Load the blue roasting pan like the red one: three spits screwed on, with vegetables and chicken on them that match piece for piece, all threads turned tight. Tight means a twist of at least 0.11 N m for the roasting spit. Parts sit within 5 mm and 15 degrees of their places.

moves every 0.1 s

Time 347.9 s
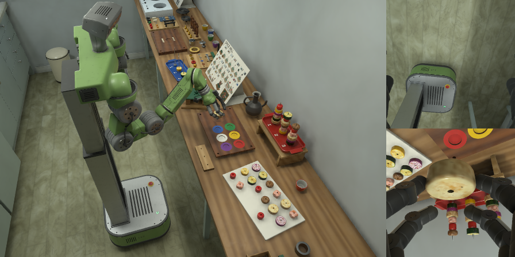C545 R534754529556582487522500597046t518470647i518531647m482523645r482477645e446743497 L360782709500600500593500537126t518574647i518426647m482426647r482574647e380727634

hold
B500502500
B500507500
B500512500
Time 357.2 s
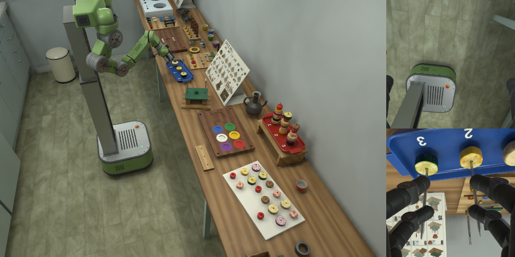C545 R460785707555582516473499596040t518472646i518528646m482528646r482472646e379758641 L313782866500600500593500538126t518574647i518426647m482426647r482574647e332727792

R529464454500510500500
R533463456500510500500r500499500
R535464458499510500500
R537465461499510499500
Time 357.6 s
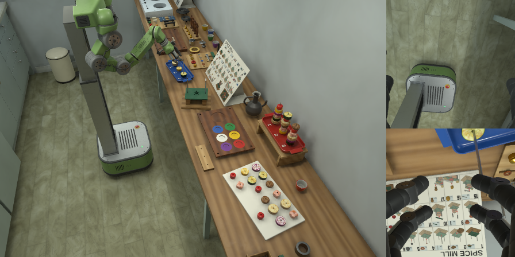C545 R473770688556582509487499599043t518470647i518529647m482529646r482471646e384754643 L312782866500600500593500538126t518574647i518426647m482426647r482574647e332727792

R537466464499510499500
R535469468500509500500
R527476476500506500500
R518483484500504499500
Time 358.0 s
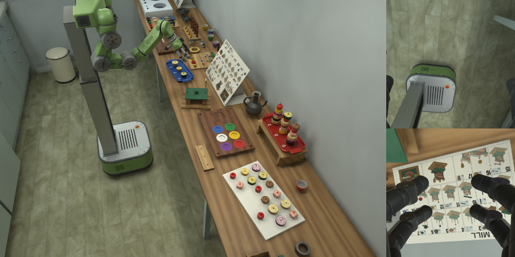C545 R488757674557582501500499600043t518470647i518529647m482529646r482471646e395748646 L313782866500600500593500538126t518574647i518426647m482426647r482574647e332727792

R508491491
hold
hold
hold
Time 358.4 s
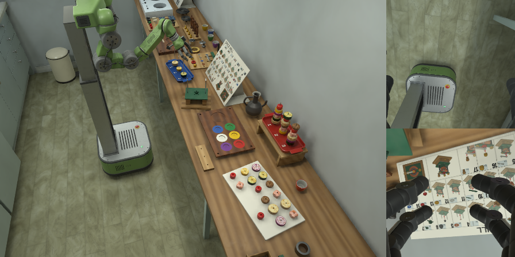C545 R491754671557582499502499600043t518470647i518529647m482529646r482471646e397747647 L313782866500600500593500538126t518574647i518426647m482426647r482574647e332727792

hold
R500500499500501500500 B500497500
B500490500
R500500497500500500500 B500482500
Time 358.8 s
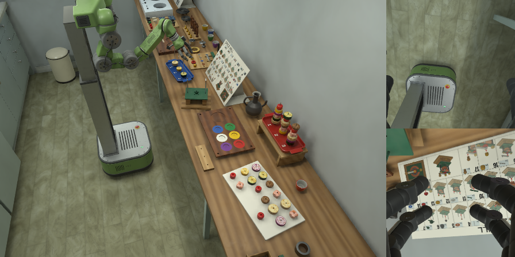C545 R491753670557582498503500600043t518470647i518529647m482529646r482471646e398747645 L313782865500600500593500538126t518574647i518426647m482426647r482574647e333727790

B500475500
B500468499
B500461499
B500455499
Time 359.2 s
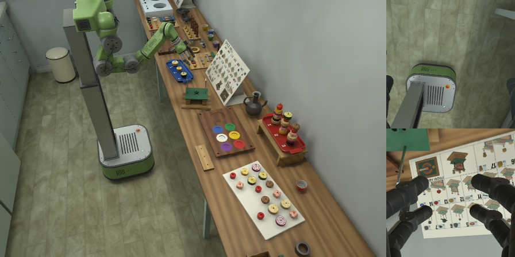C545 R495754656557582499503500600043t518470647i518529647m482529646r482471646e402747632 L317782852500600500593500537126t518574647i518426647m482426647r482574647e337727777

B500450500
B500445499
B500440499
B500437499
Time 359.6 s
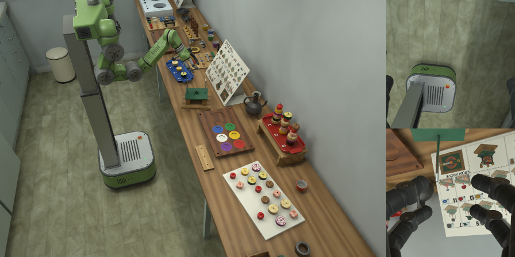C545 R501754637557582498503500600043t518470647i518529647m482529646r482471646e408747609 L323782833500600500593500537126t518574647i518426647m482426647r482574647e344727754

B500434499
B500431499
B500429499
B500428499
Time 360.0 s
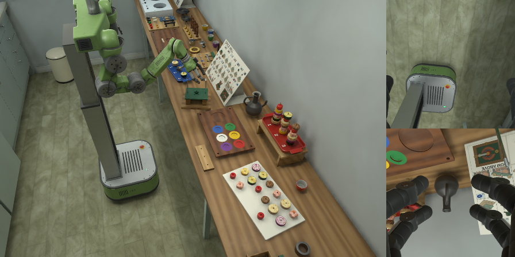C545 R510754604557582498504499600043t518470647i518529647m482529646r482471646e417747581 L333782801500600500593500537126t518574647i518426647m482426647r482574647e352727726

B500428499
B500428499
B500430499
B500432499
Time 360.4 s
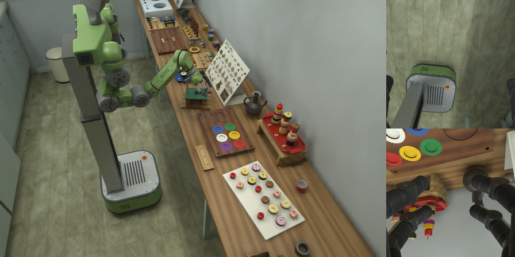C545 R519754573557582498504499600043t518470647i518529647m482529646r482471646e425747550 L343781770500600500593500537126t518574647i518426647m482426647r482574647e361727696

B500434499
B500438499
B500443500
B500447500
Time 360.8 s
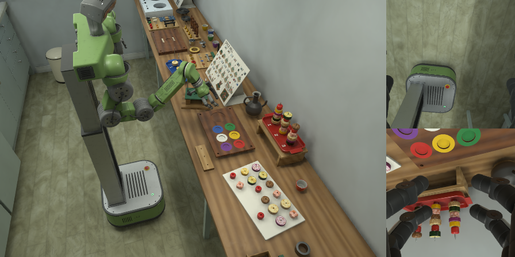C545 R527754547557582498504499600043t518470647i518529647m482529646r482471646e432747524 L350781744500600500593500536126t518574647i518426647m482426647r482574647e369727670

B500453499
B500458499
B500465499
B500472500
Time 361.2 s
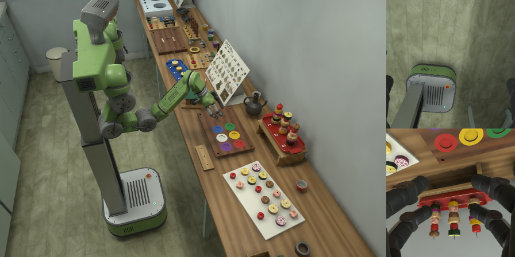C545 R532754528557582498504499600043t518470647i518529647m482529646r482471646e437747506 L356781726500600500593500536126t518574647i518426647m482426647r482574647e374727652

B500479500
B500486500
B500493500
hold
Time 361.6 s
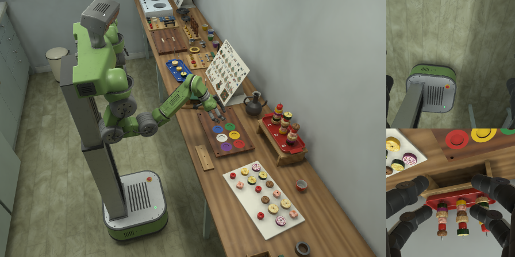C545 R533754522557582498504499600043t518470647i518529647m482529646r482471646e439747500 L358781720500600500593500536126t518574647i518426647m482426647r482574647e376727646

hold
hold
hold
hold
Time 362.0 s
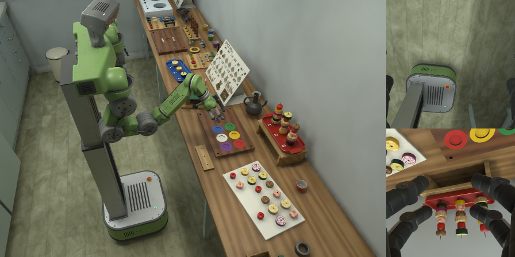C545 R533754523557582498504500600043t518470647i518529647m482529646r482471646e439747500 L357782721500600500593500536126t518574647i518426647m482426647r482574647e376727646

hold
hold
hold
hold
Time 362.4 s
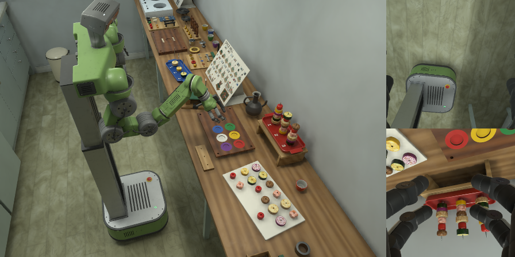C545 R533754522557582498504499600043t518470647i518529647m482529646r482471646e439747500 L358781720500600500593500536126t518574647i518426647m482426647r482574647e376727646

R503507488500502500500
R508516475500505500500
R513525462500507500500
R517531453500509500500
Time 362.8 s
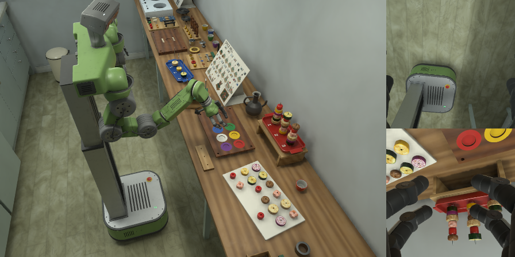C545 R537760513557582494510500599043t518470647i518529647m482529646r482471646e439750497 L357782720500600500593500536126t518574647i518426647m482426647r482574647e376727646

R519534448500510499500
R519535447500510499500
R519536447500511499500
R518536447500511500500
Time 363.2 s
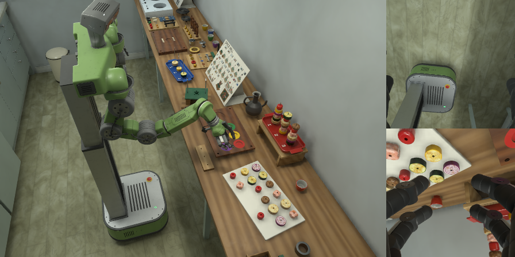C545 R545775490555582486526499597043t518470647i518529647m482529646r482471646e440756493 L358782720500600500593500536126t518574647i518426647m482426647r482574647e376727646

R519535447500510500500
R519535447499510499500
R518535448499511499500
R517533451500510499500
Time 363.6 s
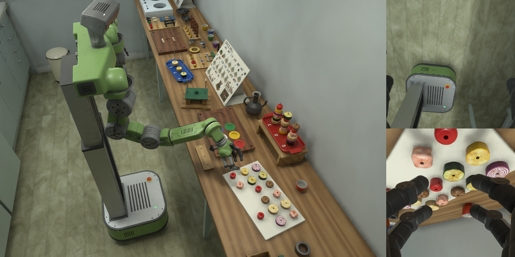C545 R553791468552582478540499592043t518470647i518529647m482529646r482471646e446759488 L358782720500600500593500536126t518574647i518426647m482426647r482574647e376727646

R514525461500508499500
R509517473499505499500
R504508486499503499500
hold
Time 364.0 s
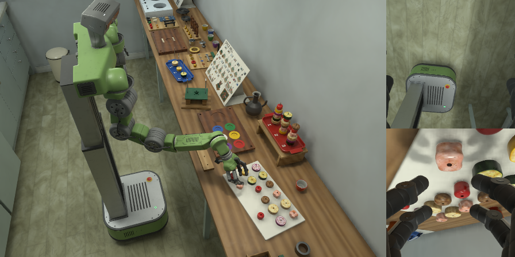C545 R557799455550582473547499588043t518470647i518529647m482529646r482471646e450760485 L358782720500600500593500536126t518574647i518426647m482426647r482574647e376727646

hold
R499500500
Re504513499
hold
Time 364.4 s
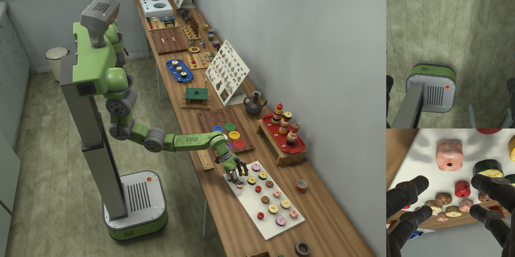C545 R557799455551582473548500588043t518470647i518529647m482529646r482471646e450761485 L357782720500600500593500536126t518574647i518426647m482426647r482574647e376727646

R502503497e501495499
R505509496e504494499
R506516495e506500498
R504522495
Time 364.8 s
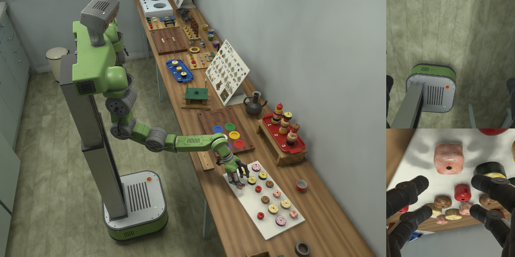C545 R559803454551582473548500588043t518470647i518529647m482529646r482471646e452760485 L358782720500600500593500536126t518574647i518426647m482426647r482574647e376726646

R503521497t500506500i500494500m500495500r500505500
R501518498t500511500i500488500m500489500r500511500
R499512499t500511500m500489500r500512500
R498506499t500502499i500495498m500496499r500504499
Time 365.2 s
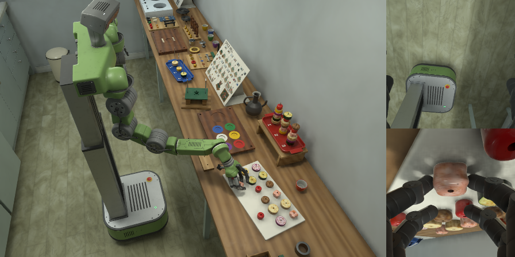C545 R560811454551582473548500588031t518477647i518524648m482521647r482479647e452762485 L358782720500600500593500536126t518574647i518426647m482426647r482574647e376727646

Rt500502498i500493497m500498498r500502498
hold
Rt500508498i500490498m500495499r500505499
hold
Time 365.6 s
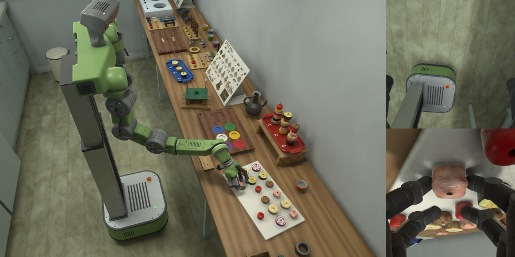C545 R560811454551582473548500588030t518476646i518522646m482518645r482482645e452762485 L358782720500600500593500536126t518574647i518426647m482426647r482574647e376727646

hold
R500487499
R499474502500499500500
R494463516500497500500
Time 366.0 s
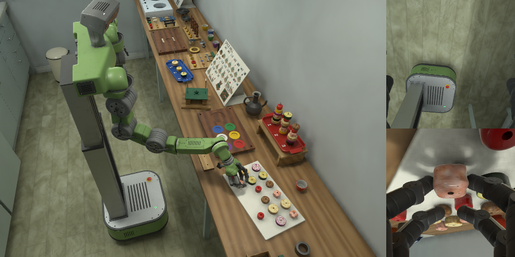C545 R559806454551582473547500588029t518478646i518523647m482515644r482486644e452761485 L358782720500600500593500536126t518574647i518426647m482426647r482574647e376727646

R487459532501494500500
R482458544501491500500
R480461550500490500500
R480463552500490501500
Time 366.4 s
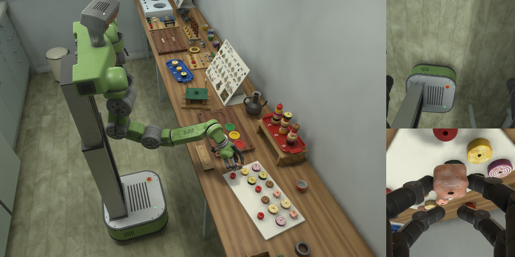C545 R553789472554582479537499593029t518478646i518523647m482514644r482486644e445758490 L357782720500600500593500536126t518574647i518426647m482426647r482574647e376727646

R480464552500490501500
R480464552501490500500
R480464552501490500500
R480463552501489501500
